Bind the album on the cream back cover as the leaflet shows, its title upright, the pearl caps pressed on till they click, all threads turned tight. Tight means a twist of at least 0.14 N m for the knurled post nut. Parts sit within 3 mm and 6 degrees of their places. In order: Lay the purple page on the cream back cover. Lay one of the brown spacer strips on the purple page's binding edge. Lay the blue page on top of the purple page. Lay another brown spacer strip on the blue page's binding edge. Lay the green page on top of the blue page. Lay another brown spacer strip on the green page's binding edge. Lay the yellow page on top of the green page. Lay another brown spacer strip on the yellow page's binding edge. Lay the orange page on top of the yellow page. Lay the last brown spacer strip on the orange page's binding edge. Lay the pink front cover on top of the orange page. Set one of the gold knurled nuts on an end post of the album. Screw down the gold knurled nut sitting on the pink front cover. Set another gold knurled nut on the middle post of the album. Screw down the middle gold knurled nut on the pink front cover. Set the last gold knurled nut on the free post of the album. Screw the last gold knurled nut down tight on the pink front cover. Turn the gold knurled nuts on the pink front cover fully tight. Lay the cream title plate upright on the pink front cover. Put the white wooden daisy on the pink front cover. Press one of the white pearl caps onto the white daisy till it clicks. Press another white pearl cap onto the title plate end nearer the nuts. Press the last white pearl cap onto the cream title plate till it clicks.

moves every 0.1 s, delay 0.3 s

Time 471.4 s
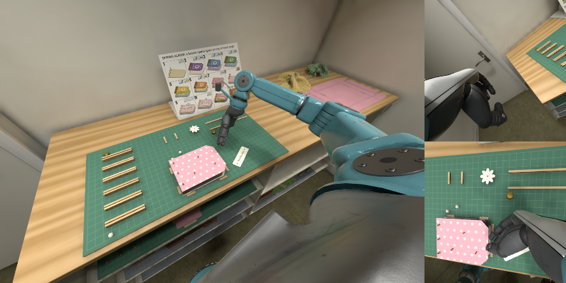C547 R512604345471545416489586550008t515535625i521559625m504558625e586567326 L380542221501600500560499420013t517473607i517433608m506456574e398538144 E463547

R500495501504492504500
hold
hold
hold
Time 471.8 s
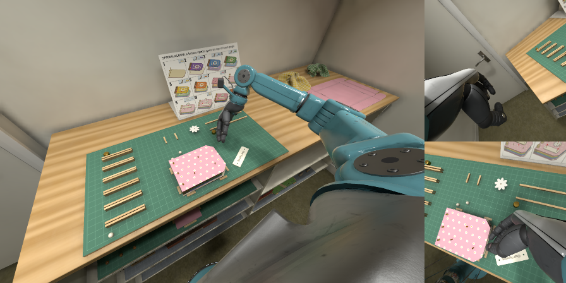C547 R513601345484553416470578555008t515535625i521559625m504558625e585566327 L380542221501600500560499420013t517473607i517433608m506456574e398538144 E463547

R500501500e501496500 L500499500
Re501494500 L500496500
R500501500e500493498 L500492500e502489497
Re498493497 L501488499e504484495
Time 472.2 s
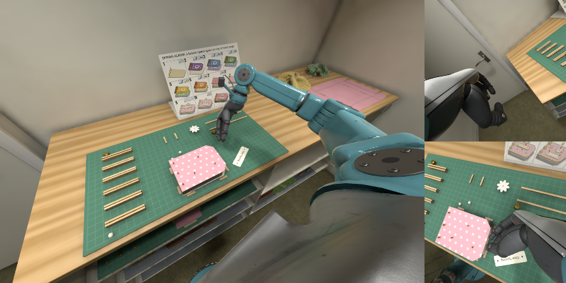C547 R513601345486553417467577555008t515535625i521559625m504558625e585566327 L380542221501600500560499420013t517473607i517433608m506456574e398538144 E463547

Re498491496 L501484499e504480495
Re498489496 L500482500501500501500e503479496
Re497488495 L500481501e503478497
Re496487495 L500481500500500500500e503477497
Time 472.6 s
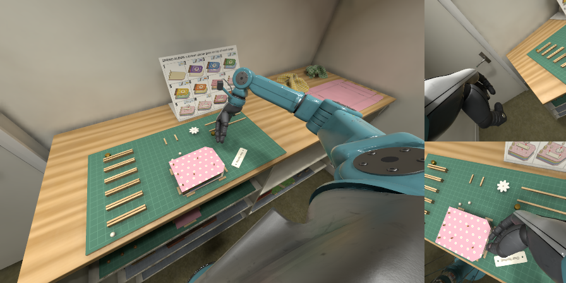C547 R512604346486553417467577555008t515535625i521559625m504558625e584566327 L379542221501600500560499420013t517473607i517433608m506456574e398537144 E463547

Re496487495 L500482500e502477497
Re497488496 L500483500e502479498
R500500500e497490496 L499485500e501483499
Re498492497 L499489501e501487499
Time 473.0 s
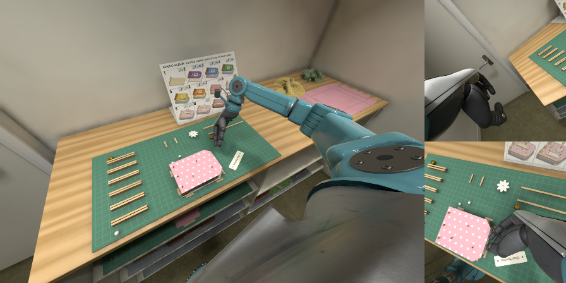C547 R510613349486553417467577555008t515535625i521559625m504558625e581570328 L377542224500600500560500420013t517473607i517433608m506456574e397537146 E463547

R500499500 L500492501e501490499
L500497500e502494499
Le501497499
hold
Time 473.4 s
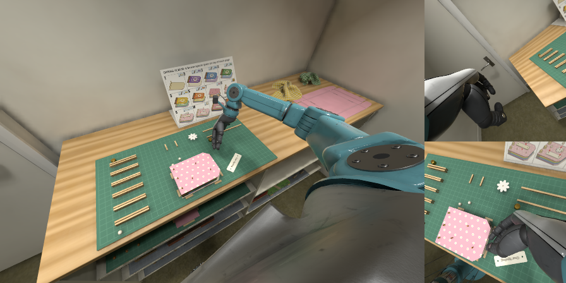C547 R509619351486553417467577555008t515535625i521559625m504558625e578572329 L375543226500600500560500420013t517473607i517433608m506456574e396535147 E463547

hold
L500500500
hold
Rt500497500i501505501m500502500
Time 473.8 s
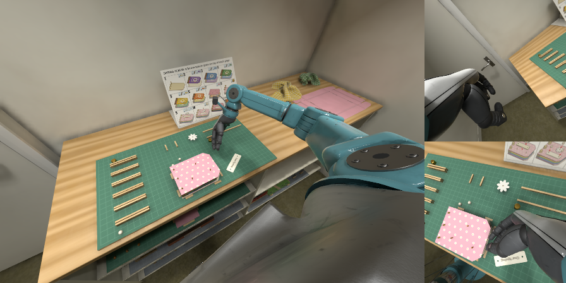C547 R509620351486553417467577555008t515535625i521559625m504558625e578572329 L375543226500600500560500420013t517473607i517433608m506456574e396534147 E463547

Rt499484502i502519503m500512502
Rt499468502i502535502m501528503
Rt500461499i502538498m502534502
Rt501468496i501527495m503531498
Rt501482496m502522496
Rm501512497
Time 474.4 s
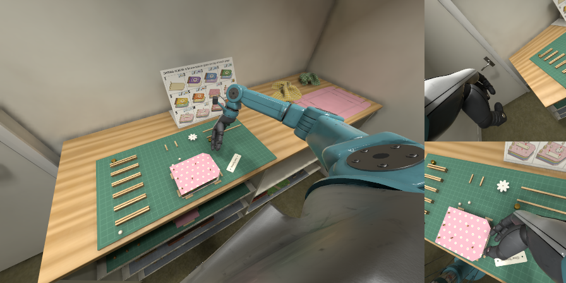C547 R509620351486553417467577555041t514519627i523579629m504572628e578572328 L375543226500600500560500420013t517473607i517433608m506456574e396534147 E463547

Rm500505499
hold
hold
hold
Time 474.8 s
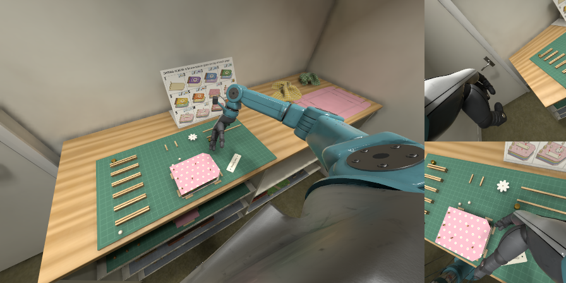C547 R509620351486553417467577555096t515488623i523602625m506605625e578572328 L375543226500600500560500420013t517473607i517433608m506456574e396534147 E463547

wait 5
R498502505505493503500t500507502i501500500m500498500
R496504510509486506500t500513501i500494500m500492500
R495505512512482508500t500515501i500490500m500488500
R495505512513481508500t500511500i500491499m500488500
R496504513513481508500t500511500i500491499m500488500
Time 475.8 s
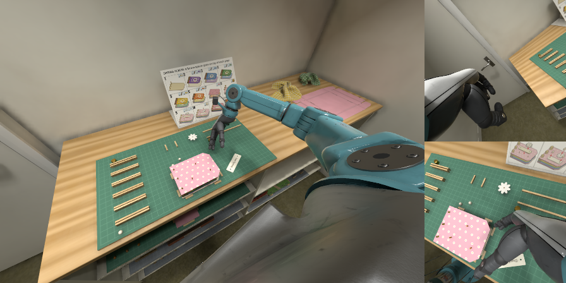C547 R509621353489557418461573556096t515491624i524601626m506605625e577572329 L375543226500600500560500420013t517473607i517433608m506456574e396534147 E463547

R496504512513480509500t500512500i500489500m500488500
R496505512513480509500t500512500i500488500m500488500
R496505511513481509500t500510500i500488500m500488500
R495505511513481509500t500509500i500488500m500488500
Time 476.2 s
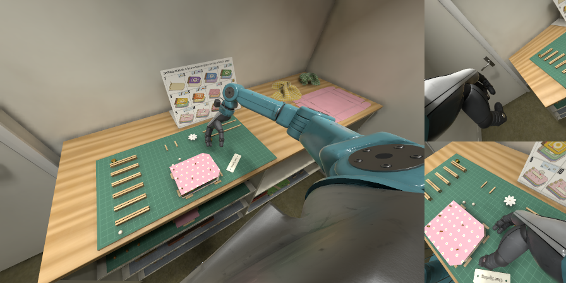C547 R507623358503570429438557554066t516508625i523588625m506589625e573573330 L375543226500600500560500420013t517473607i517433608m506456574e396534147 E463547

R496505511513480509500t500501500i500499500m500495500
R497505512513480508500t500503499i500498499m500498499
R497505511513481508500t499500500i500497500m500498500
R497505511513481509500t500504500m500495500
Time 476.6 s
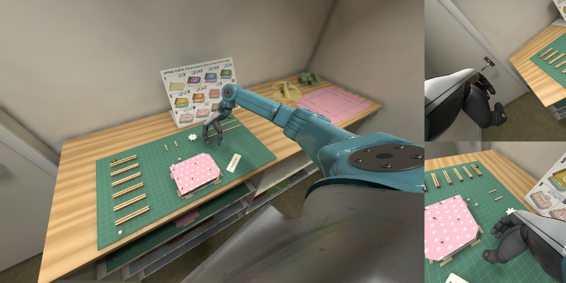C547 R506626364511584446417538541038t515520625i523573625m506574625e571574330 L375543226500600500560500420013t517473607i517433608m506456574e396534147 E463547

R497505511513480509500t500504500i500497500
R497505511513480509500i500499500m500499500
R497506511513481509500t500507498i500497499m500498499
R498507512512481508500t500501500i501500500m500499500
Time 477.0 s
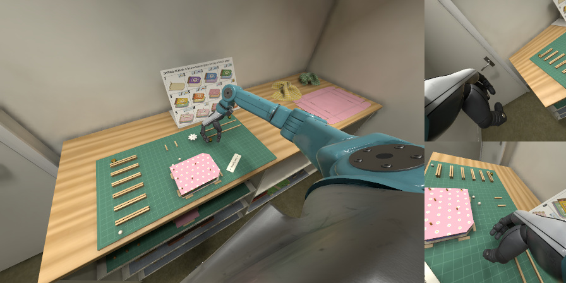C547 R504628370512594467404520521033t515522624i523570625m506570625e569575330 L375543226500600500560500420013t517473607i517433608m506456574e396534147 E463547

R498507514512481508500t500503500i500498500m500498500
R497507514512482508500t500505499i500497499m500497499
R497507512510485507500t500498500i500500501m500501500
R499505507506491504500t500496501i500502501m500502501
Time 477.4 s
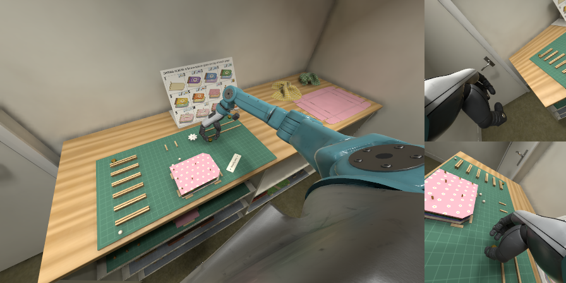C547 R503631375508599485400507498026t515527623i524568625m506568625e567576330 L375543226500600500560500420013t517473607i517433608m506456574e396534147 E463547

hold
hold
hold
hold
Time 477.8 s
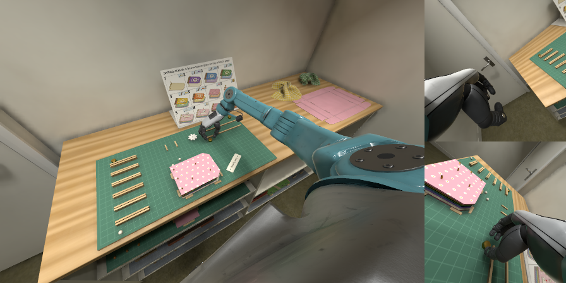C547 R502634380499600499403499477028t515526624i524569626m506569625e562577330 L375543226500600500560500420013t517473607i517433608m506456574e396534147 E463547

R500505500t500503500i500498500m500499500
R500510500t500507499i500496499m500497499
R500512500t500502500i500498500m500499500
R500510500t500505499i500497499m500497499
R500506499t500499500i500499500m500499500
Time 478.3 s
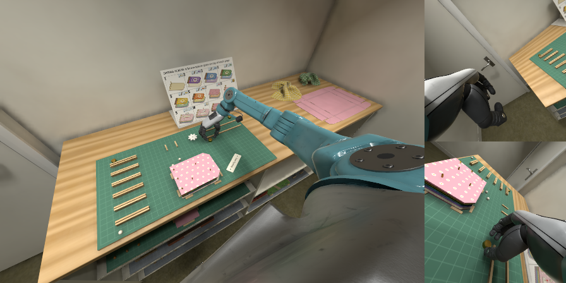C547 R502635380499600500403499477027t515526625i524568626m506568625e562577330 L375543226500600500560500420013t517473607i517433608m506456574e396534147 E463547

hold
R500500500
Ri500501500
Rt500502500i500498500m500498500
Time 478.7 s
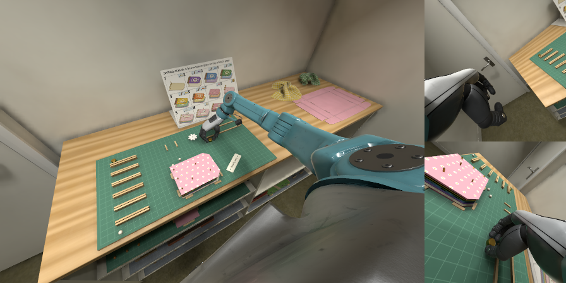C547 R502638380499600499403499477021t515529624i524565625m506566625e561578330 L375543226500600500560500420013t517473607i517433608m506456574e396534147 E463547

Rt500504500i500496500m500496500
Ri500496500m500496500
Rt500504500i500495500m500496500
Ri500495500m500496500
Rt500499500i500499500m501500500
Rt500504499i499499499m500499499
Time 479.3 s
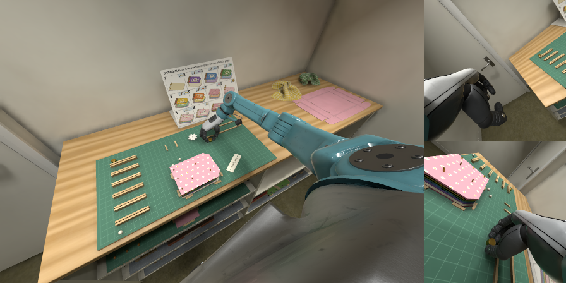C547 R502638380499600500403499477016t515531624i524562625m506563625e561578330 L375543226500600500560500420013t517473607i517433608m506456574e396534147 E463547

Rt501508498i499498499m500497499
R500499500t501511497i499496498m499496498
R500491500
R500482500i499494498m500495498
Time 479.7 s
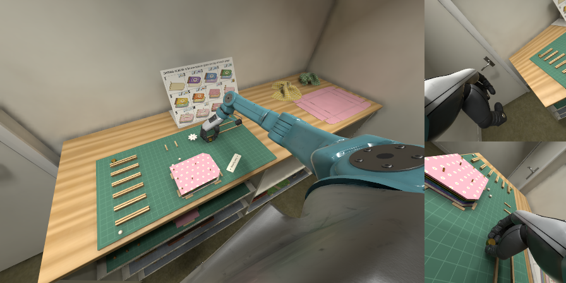C547 R502638380499600500403499477015t515531624i524560625m507562625e561578330 L375543226500600500560500420013t517473607i517433608m506456574e396534147 E463547

R498471495
R495464488e520490502
R490471473
R485484458
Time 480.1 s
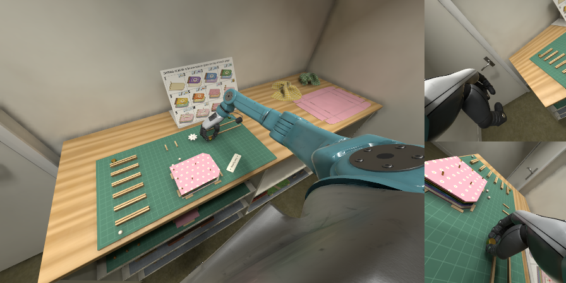C547 R502635380499600500403499477012t516533624i524560625m506561625e562577330 L375543226500600500560500420013t517473607i517433608m506456574e396534147 E463547

R482494450
R480498448
R480500448500499500500
R481500449500496500500
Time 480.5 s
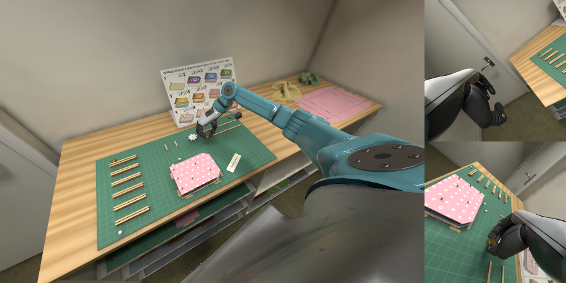C547 R499624371500600500403500477012t516533624i524560625m507561625e572575329 L375542226500600500560500420013t517473607i517433608m506456574e396534147 E463547

R483500454499486501500
R485500461499474501500
R489500472499466500500
R492500481499464500500
